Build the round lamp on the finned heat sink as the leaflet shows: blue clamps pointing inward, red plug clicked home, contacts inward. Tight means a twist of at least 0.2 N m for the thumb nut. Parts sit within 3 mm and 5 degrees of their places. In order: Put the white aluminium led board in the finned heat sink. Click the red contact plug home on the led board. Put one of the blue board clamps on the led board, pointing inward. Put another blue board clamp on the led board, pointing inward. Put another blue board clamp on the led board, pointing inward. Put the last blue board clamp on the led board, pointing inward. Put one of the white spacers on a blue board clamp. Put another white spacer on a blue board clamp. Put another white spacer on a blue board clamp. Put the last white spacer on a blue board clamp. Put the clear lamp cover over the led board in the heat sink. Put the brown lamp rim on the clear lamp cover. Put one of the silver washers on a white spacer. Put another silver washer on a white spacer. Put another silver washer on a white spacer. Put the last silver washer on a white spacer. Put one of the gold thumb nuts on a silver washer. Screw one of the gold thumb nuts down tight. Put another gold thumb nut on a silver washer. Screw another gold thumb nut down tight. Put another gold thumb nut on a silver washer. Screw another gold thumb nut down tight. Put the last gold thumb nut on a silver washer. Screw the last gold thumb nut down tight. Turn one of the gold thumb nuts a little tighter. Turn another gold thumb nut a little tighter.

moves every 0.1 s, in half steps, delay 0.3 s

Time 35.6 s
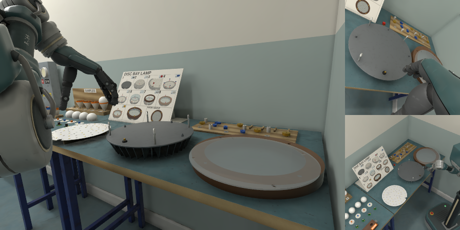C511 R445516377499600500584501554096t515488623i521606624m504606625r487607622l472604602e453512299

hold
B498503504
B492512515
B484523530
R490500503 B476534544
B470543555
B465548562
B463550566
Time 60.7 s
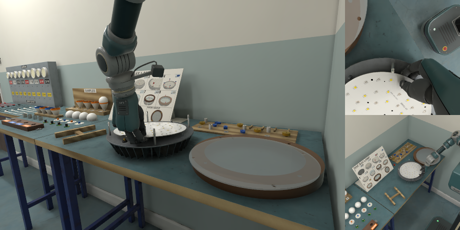C511 R476541395522559577482580444000t517558620i524574625m505572625r490543556l478542551e493441317

Rt496474497
Rt498486498
hold
Rt500499500
hold
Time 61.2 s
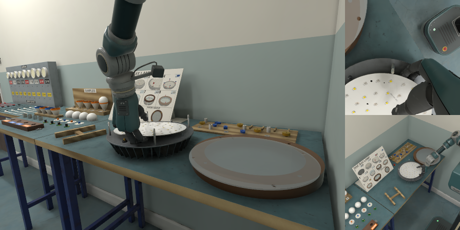C511 R476541395522560577482580443052t507504626i524573625m506571625r490543556l478542551e493441317

hold
R500502504484500503500
R501502508467500510500
R501502510457500513500
R499502508453500513500
R498502504453498515500
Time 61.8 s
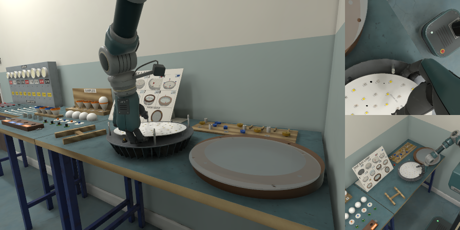C511 R476542396520569570479572434055t507502625i524573625m505571625r490543556l478542551e493439323

R498502498457500513500
R497502490469500510500
R493500486482500507500
R493498480490500503500
R495496478494500502500
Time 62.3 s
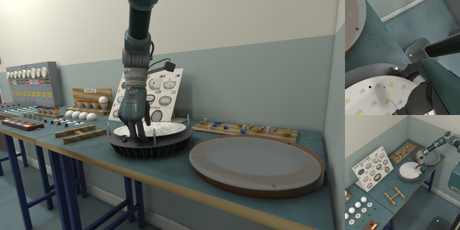C511 R477544395510592538473540412056t507502625i524573625m505572625r490543556l478542551e488440337

R497480480494500500500
R497462486494500500500t500495499
R496440496494500502500t499490498e507468490
R498426502t499487497e507462490
R498432504t499489497e504462492
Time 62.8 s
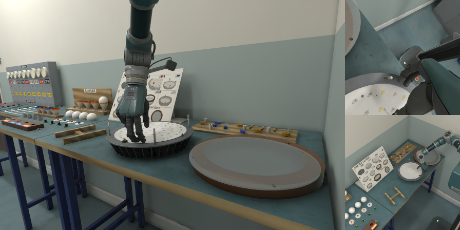C511 R476540390508595531473533410057t507501625i524573625m505573625r490543556l478542551e489438335

R498450504t500493498
R498474504t500496498
Rt500497499
hold
R496498500
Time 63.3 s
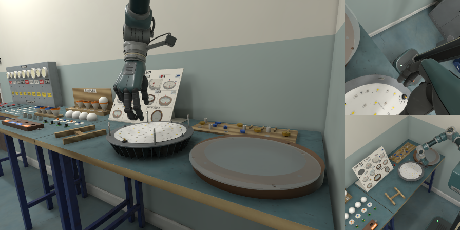C511 R476526391508595530472531409071t506487622i524573625m505573625r490543556l478542551e490430333

R496498500500504500500
R500498500498520500500
R506500500496538500500
R512500501496558500500
R514500501496574502500e502508494
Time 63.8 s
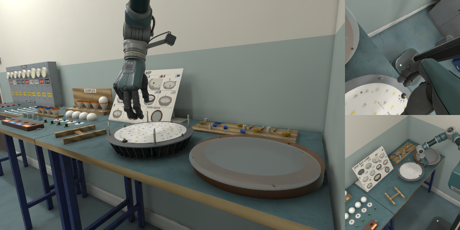C511 R476526391509595529467530411073t506485621i524573625m505573625r490543556l478542551e490430333

R516498503494586504500e502508492
R518498503494590504500e505512484
R520498503496590504500e505512478
R520498503496590504500e508508474
R520500501496592506500e508508472
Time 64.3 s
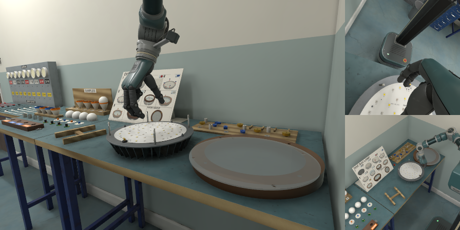C511 R481526391523597511417525451073t506485621i524573625m505573625r490543556l478542551e491432331

R522500501498592506500e508506462
R524496504500592506500e509500460
R522500501500590506500e509502460
R522500499502590506500e509498458
R524498500502592504500e507490454
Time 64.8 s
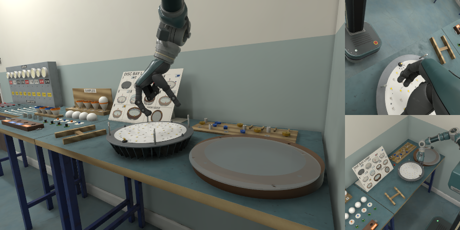C511 R488526391518598489407521531073t506485621i524573625m505573625r490543556l478542551e493433323

R522498499504592504500e507486458
R522500497504590504500
R522498497504586504500
R520498499506582502500e502496462
R516498499506574502500e502504470
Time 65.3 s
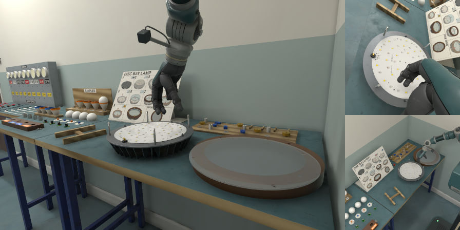C511 R494526391500598482461517591073t506485621i524573625m505573625r490543556l478542551e495430311

R512498497504566502500e501504478
R510500497504562500500e501510480
R512500497504564500500
R514500497504568500500
R516498499504572498500
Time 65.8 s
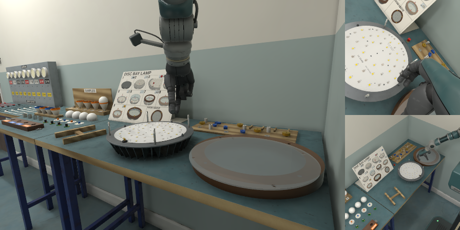C511 R499526391489599490525513596073t506485621i524573625m505573625r490543556l478542551e495429304

R518500497504580496500e495562478
R520498497504588496500e496558496
R522500493504592496500e497536522
R518498501506592494500e499518546
R516502499502592494500
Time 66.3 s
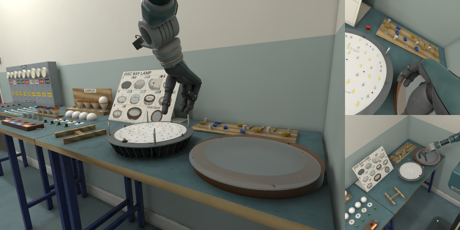C511 R504527390487599502582510557073t506485621i524573625m505573625r490543556l478542551e494439300

R516498499500592494500
R516498499500584494500
R512500499500574494500e490514563
R508500499498558496500
R504498500498540498500
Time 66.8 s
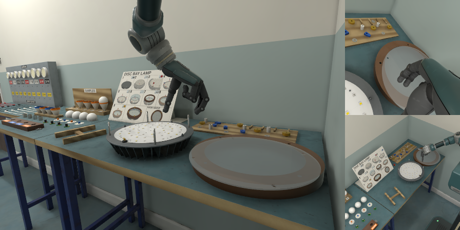C511 R510526391499599511598503478073t506485621i524573625m505573625r490543556l478542551e493445314

R500500500500520498500
hold
hold
R498498500498500500500
hold
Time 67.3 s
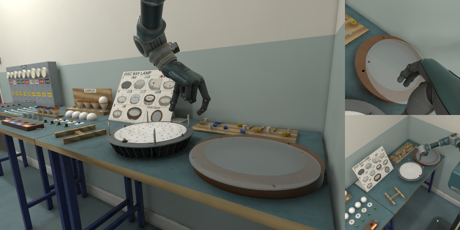C511 R512527391505599510586501449073t506485621i524573625m505573625r490543556l478542551e492447322

R496498500500500500500
hold
hold
R498498500
hold
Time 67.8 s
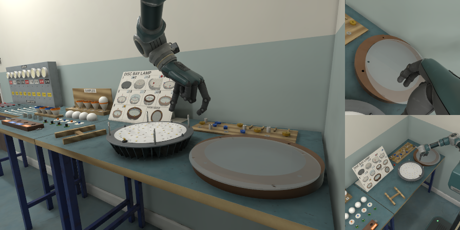C511 R512527391505599509586500448073t506485621i524573625m505573625r490543556l478542551e492447322

Ri500502500m500499500
Rt502501501i498510502m500490494
Rt506501502i497518502m500478479r500498502l501499501
Rt508502502i493526499m500473459r500497504
Rt508502502i495522497m500481460r500499505l500499504
Ri495514497m500495474r500499508l500499507
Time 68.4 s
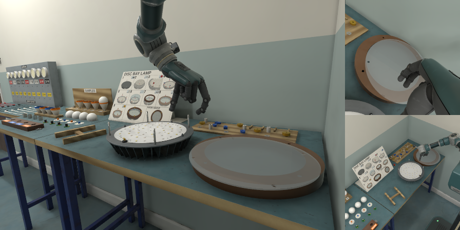C511 R512527391505599510586500449071t508486621i523583627m506561618r490542556l479541551e492447323

Ri497506498m501500488r500500506l500499506
Rm501500495
Rm501499497
Rr500500501l500500501
B503499503
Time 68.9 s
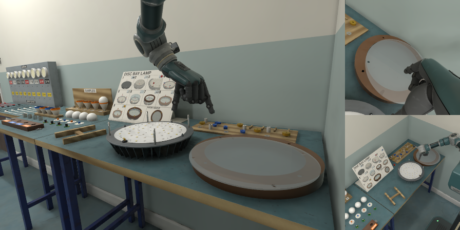C511 R512527391505599510586500449072t516488623i516605624m506544576r490540565l479540558e492447323

B510496512
B520492526
B530488540
B539485550
B544484557
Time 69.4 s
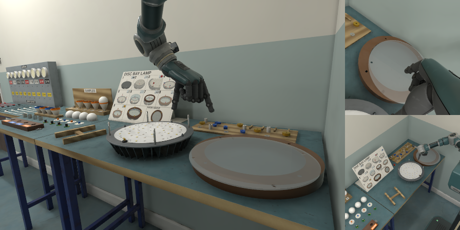C511 R512526398505599510588500452072t516488623i515606624m506543574r490540566l478540559e495447330

B547483560
B546483560
B543484556
B538487549
B530489540
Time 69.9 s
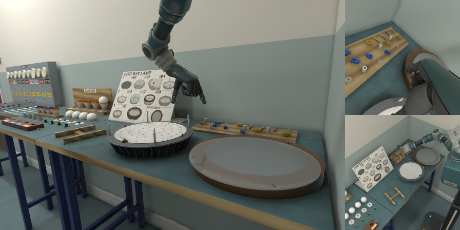C511 R512527443503599510596501471072t516488623i515606624m506543574r490540566l478540559e508447371

B521492528
B510496514
hold
hold
hold
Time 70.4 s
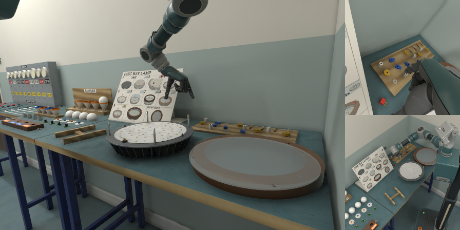C511 R506527470501599510599500484072t516488623i515606624m506543574r490540566l478540559e512446398

hold
hold
hold
hold
hold
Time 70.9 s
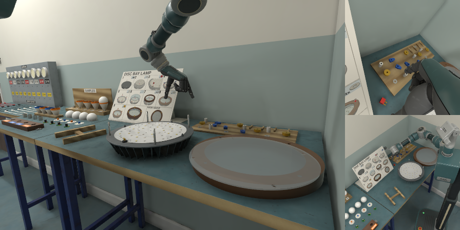C511 R506527469501599511599500484072t516488623i515606624m506543574r490540566l478540559e512447398

R496516500t500508501i500497501
R494538502t499514502i499492502
R494560504500498500500t499516501i499489501
R494570506t500513500i500488500
R494570506t500510500i500489500
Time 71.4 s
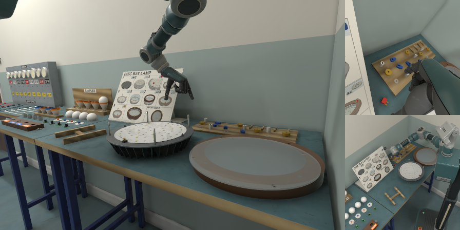C511 R506531469501599511599500484063t516495624i515602625m506543574r490540566l478540559e511449399

R494564506502498500500t500511500i500488500e475532518
R494550502t500514500i500487500e479524517
R496534500t500512500i500488500
R496516500t500510500i500488500
R498504500t500500499i500496500
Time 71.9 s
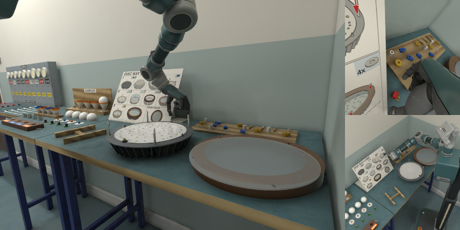C511 R505548471501599511599501485034t515514625i515582625m506543574r490540566l478540559e505457403

Rt501514497i502484497m500500498r500500498l501500499
Rt500501500i500496500m500501500r500500499l501500500
Rt500502500i500497500r500500501
Rt500506499i500493499m499500500r500500499
Rt502522494i503478493m500500497r500500497l500500498
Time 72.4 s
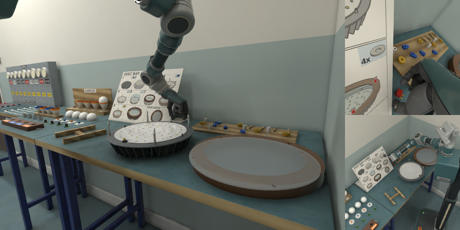C511 R504551471501599511599501485011t516528623i516565624m506543573r490540565l479540559e504459403

R496496498t500501500i500498500m500499500r501500500l500499500
Rt499492502i499510502m500500501r500500501
Ri498515504r500500502
Rm500500501l500500501
hold
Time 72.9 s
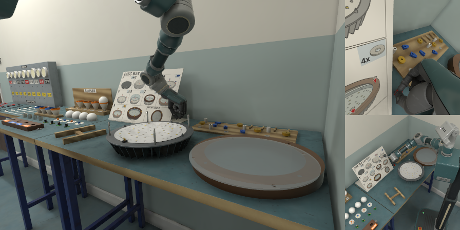C511 R504550471501599511599501485005t516533623i516561624m506543573r491540565l479539559e504459403

R502504492500504500500t500499500
R507512482498514498500
R509520479498518498500
R505524482500512500500
R503524490500506500500
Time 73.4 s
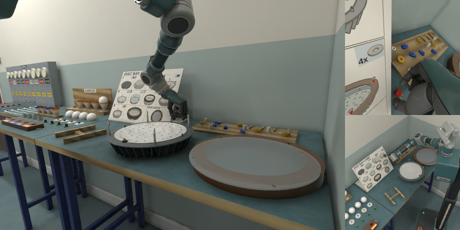C511 R505552470502599511598500481015t515526624i515568625m506543574r490540566l479539560e504459403

R500524494500504500500
R498518498
hold
hold
hold
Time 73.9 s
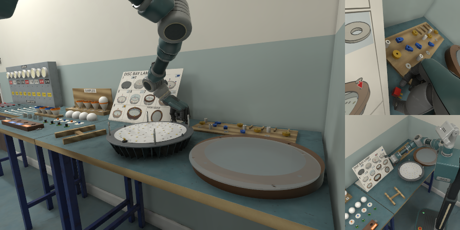C511 R507558467502599510597500474015t515526624i515568625m506543574r490540566l479539560e501463403

Rt500505500i500495500
hold
Ri500495500
Rt500504500i500495500
Rt500503500i500495500
Rt500504500i500495500
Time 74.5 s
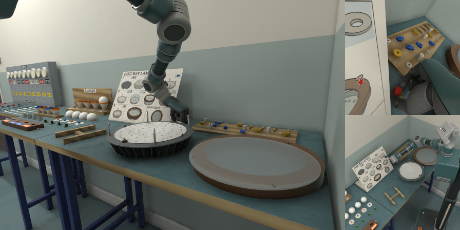C511 R507558467502599510597500474008t515530624i515563625m506543574r490540566l479539560e501464403

Rt500501500i500498500
R498496500t501512496i502488495m500500498r500500499l500501499
R498476500t502523491i504477490m500500497r500500497l501500497
R496452498500498500500t504530486i506471485m500500497
R496428494500496500500t503529487m500500497r500500497l501500497e531458488
R491420487500488500500m500500497r500500497l501500497e537450480
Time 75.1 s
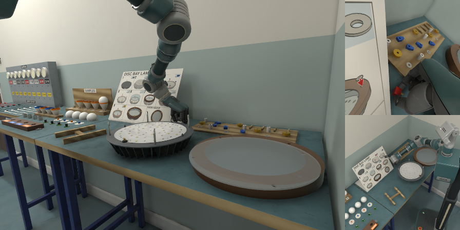C511 R507558467502599510597500474003t515533624i516559625m506543573r490540565l479539559e502463403

R480436467500466500500m500500497
R468460442500442500500t504528488m500500497r500500497l500500498
R459480425500424500500m500500497r500500497l500500498
R453488419500416500500e550468411
R451492419500414500500m500500497r500501498l500501498e544468407
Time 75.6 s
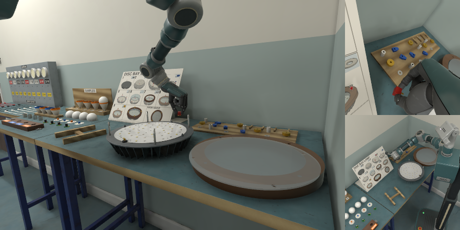C511 R504541463500599511600501492002t515534624i516559625m506544569r490540561l480539555e514451393

R449494419502414502500e536470402
R449494419502414502500e530470398
R451492419500414500500m500501498r499501499l500501499
R451492419500414500500
R451494419500414502500
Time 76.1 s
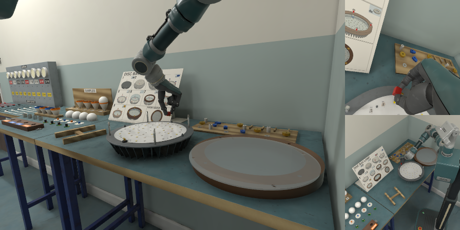C511 R492538441491599508576501565002t515534624i516559625m507544565r491541558l479540552e525443368

R451496419500414502500r500501499l500501499
R453494423500416502500
R462494435500432502500
R473496452502448502500
R476498462500456500500
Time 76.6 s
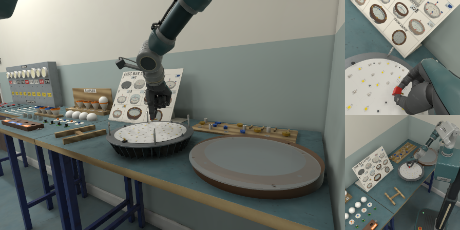C511 R479536419487599499507501600003t515534624i516559625m507545563r490542556l478541551e527437344

R476498462500460500500
R474498462500460500500
R476498462500460500500
R474498464500460500500
R474498464500462500500
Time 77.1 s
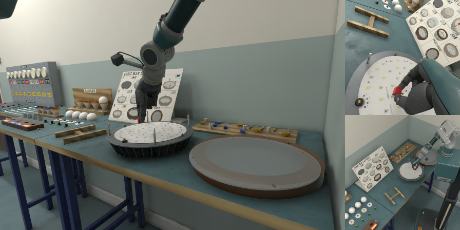C511 R472534406487599494461500592003t515534624i516559625m507545563r490542556l478542551e526434337

R472502462500460500500
R469510458500454500500
R470520462500458500500
R481528477500476500500
R491526491500490500500
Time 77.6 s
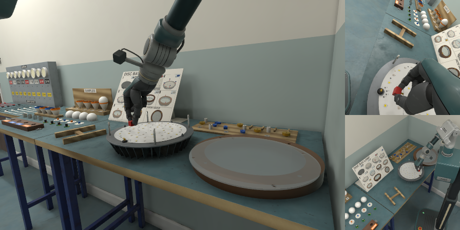C511 R466534396490599491431500572003t515534624i516559625m507545563r490542556l478542551e526434336

R496514498
hold
hold
hold
hold
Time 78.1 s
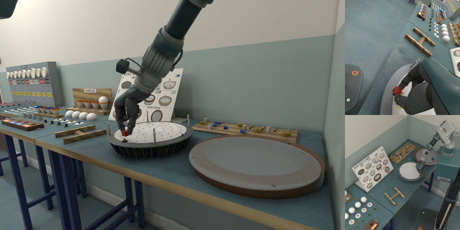C511 R463540392491599489420499560003t515534624i516559625m507545563r490542556l478542551e527436340

R494500502t505529487i506472486r500501500
hold
hold
hold
R489506509502500500500
R485512517
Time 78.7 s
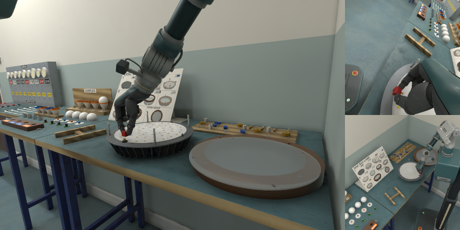C511 R463540392491599489420499560003t516534624i516559625m507545563r490543556l478542551e527436341

R487516515
R492514507
R496508502
hold
hold
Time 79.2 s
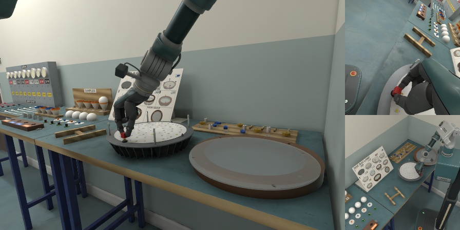C511 R462543395491599490420499560003t516534624i516558625m507545563r490543556l478542551e527438346

R494508498
R494516498e500510502
R494520498
R494522498
Rt503529487
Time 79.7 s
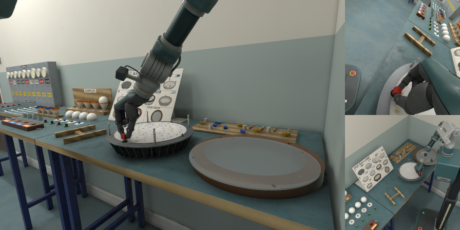C511 R462544395491599490420499560003t516534624i516558625m507545563r490543556l478542551e527439347

hold
hold
R496506498
R496500498
R496496498
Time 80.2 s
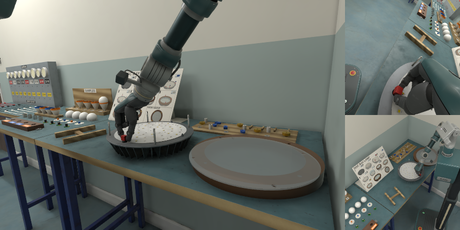C511 R462546395491599490420499560003t516533624i516557624m507545563r490543556l478542551e527440347

R496492498
R496494498502500500500
hold
hold
R496496500t502522492i504478491
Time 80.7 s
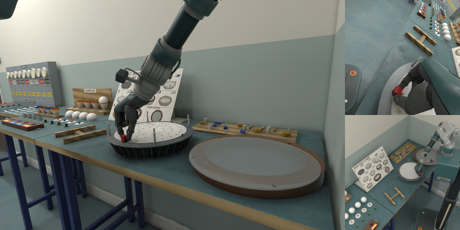C511 R462545395491599490420498560003t516533624i516558625m507545563r490543556l478542551e527440346

Rt500508498i501492498
Rt500499500i500501500
Rt500499500
Rt500498499i500501499
Rt500498499i500501499
Rt500495500i499505500m500500502r500499501l500499501
R496496498t500494500i499509500m500501504r500498504
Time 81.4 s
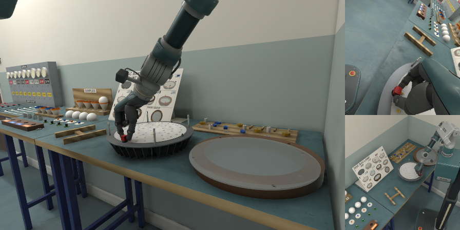C511 R462544395491599491420498560007t515531624i516561625m507545563r490543556l478542551e527439346

R496482500t500495501m500500505r500499504l500499504
R500470502500504500500i500504500m500499507r500499507l500499503
R519474517500522500500l501499506
R538486534500538500500m500499504r500499505
R546492541500544498500m499500503l501499504
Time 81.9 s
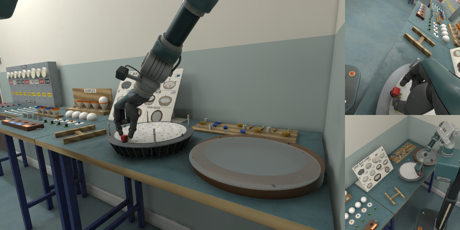C511 R462541396490599491421498561017t515525624i515569625m507545569r490541561l478540554e527438343

R542494539500542498500l500500502
R540496539500542500500
R540498537500542500500m500500501l500500501
R542496537500542500500
R544496539500544498500
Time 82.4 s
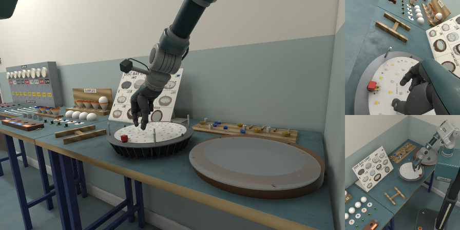C511 R474539406488599494448499586017t515524624i515569625m506544573r490540566l479539559e526436339

R546496541500546498500
R546494541500546500500
R563492554500560500500
R584492571500578500500
R593490582500588498500e500528532
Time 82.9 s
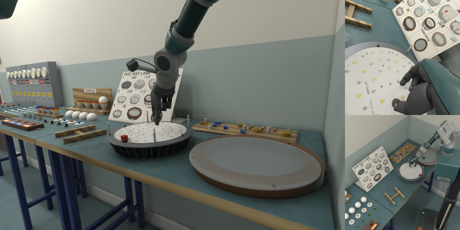C511 R486538417488599499486500599017t515524624i515569625m506544574r490540566l479539560e527436340

R595490584500592498500e499538542
R595492582500592500500e497544554
R595488584500592500500
R593490582498592500500
R593490582498590498500
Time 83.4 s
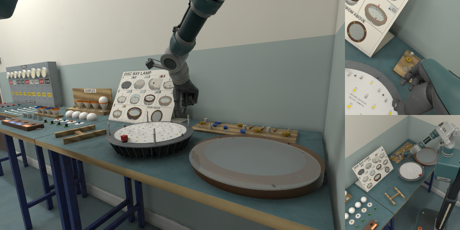C511 R511536439491599507560500580017t515524624i515569625m506544574r490540566l479539560e526444350

R587500578498584498500
R578510571500576500500
R555532552500558500500
R534552532500540500500e457536575
R517556515500522500500
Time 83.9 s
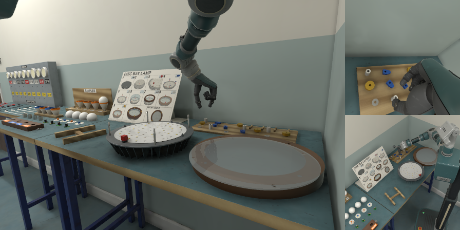C511 R536536461498599510599500514017t515524624i515569625m506544574r490540566l479539560e520457375

R506548504
R498530498
R496510498
hold
hold
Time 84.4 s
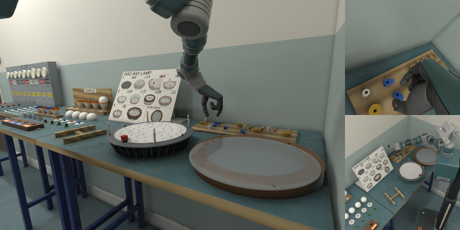C511 R542549466500600510600501495017t515524624i515569625m506544574r490540566l479539560e512464386

R503518490498510500500i500501500
R509536483498520500500t500506499i500496499l500500499
R507542486498516500500t500501500i500499500l501500500
R502534492t500505499i500496500
R498520496t501512497i502489498m500500497r500500498l500500498
Rt500501500i500499500m500500501r499500500l499500500
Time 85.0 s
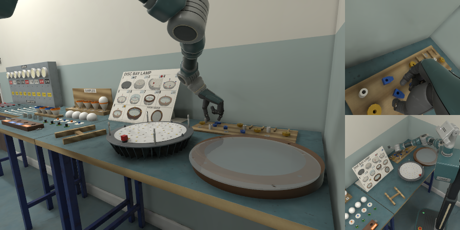C511 R543554464501600509599500486014t515527624i515568625m506544574r490540566l479539559e509468389

R496502498t500503499i500496499m500500499r500500499l500500499
Rt499491502i498506502m500500502r500500501l500500501
Rt499491502i498506502r500500501
Rt500496502i499503502
Rt500503501i500498501
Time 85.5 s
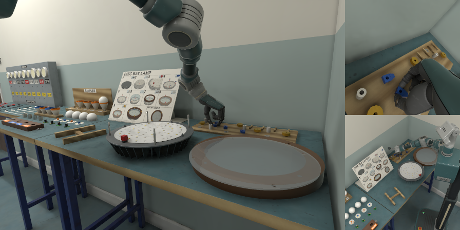C511 R543558463501600509599500485006t516533623i516563624m506543573r490540565l478539559e508469390

Rt500505500i500496500
Rt500507500i500494500
Rt500507500i501493500
Rt500506500i501493500
Rt500503499i500496499
